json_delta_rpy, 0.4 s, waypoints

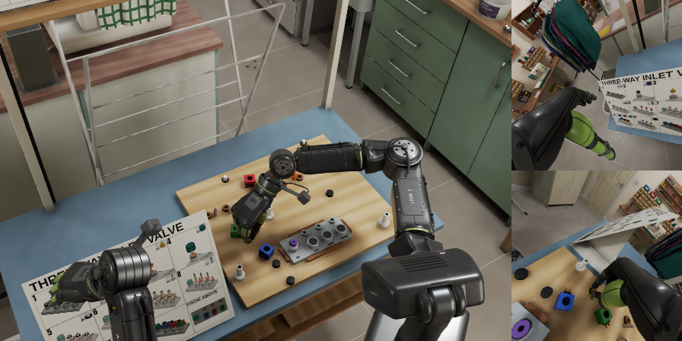R 459 -281 87, 2 6 -100, 40 92 6, 0, tips 15 39 124, 16 57 125, 7 44 66, -10 41 59, -22 41 54. L 566 163 371, 0 0 -100, -100 0 0, 96, tips 15 12 123, 21 -106 124, 4 -106 125, -13 -107 122, -28 -104 102. Base. Camera 112 527 1287, 26 -63 -73, -91 -42 3

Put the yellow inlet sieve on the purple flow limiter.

{"right": {"position": {"x": -81.1, "y": -40.6, "z": 20.5}, "rotation": {"roll": -0.3, "pitch": 0.6, "yaw": -10.5}, "thumb": {"thumb_x": 1.2, "thumb_y": 11.7, "thumb_z": -3.6}, "index": {"index_x": 1.5, "index_y": -10.7, "index_z": -3.4}, "middle": {"middle_x": 0.0, "middle_y": 0.5, "middle_z": -2.6}, "ring": {"ring_x": -0.2, "ring_y": 1.5, "ring_z": -2.5}, "little": {"little_x": 0.0, "little_y": 0.5, "little_z": -1.5}}, "left": {"position": {"x": 0.2, "y": -0.2, "z": -0.3}, "rotation": {"roll": 0.0, "pitch": -0.1, "yaw": 0.0}}, "base": {"forward": 0.0, "left": -0.1, "turn_left": 0.0}}
